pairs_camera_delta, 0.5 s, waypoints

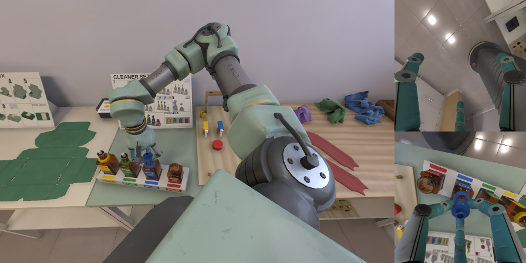R -181 91 573, 0 68 74, -95 -23 21, 28, tips 0 -22 146, 20 11 146, -19 11 146. L -485 390 61, 0 68 74, 14 -73 67, 142, tips 0 82 147, 71 -41 147, -71 -41 147. Base. Head -52 47. Camera 658, 0 -68 -74

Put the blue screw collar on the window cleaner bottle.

R: position x=+0 y=+5 z=+5 rotation rx=+0.1 ry=+0.0 rz=+0.0 grip=-15 thumb thumb_x=+0 thumb_y=+12 thumb_z=-5 index index_x=-14 index_y=-9 index_z=-7 middle middle_x=+15 middle_y=-8 middle_z=-7 | L: position x=+0 y=+0 z=+0 rotation rx=+0.0 ry=-0.1 rz=+0.1 | base forward=+0 left=+0 turn_left=+0.0 | head pan=+0.1 tilt=+0.0
